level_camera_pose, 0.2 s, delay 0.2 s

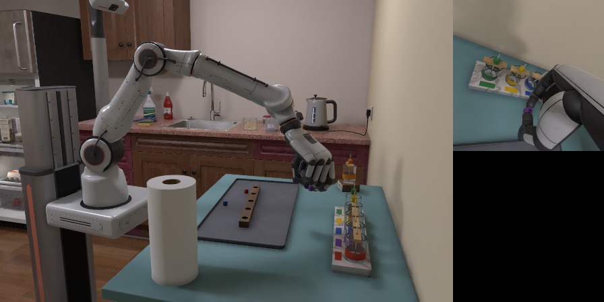R 255 375 1101, -7 100 5, 76 9 -65, 2, tips 24 50 154, 26 82 156, 9 65 89, -14 61 79, -31 59 72. Base. Camera 486, 0 22 98, 100 0 0
R564594525493600505576509435002t500500500i500500500m500500500r500500500l500500500 B500500500

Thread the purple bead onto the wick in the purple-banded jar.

R576589499494600503579507440000t501506498i501495497l501500500
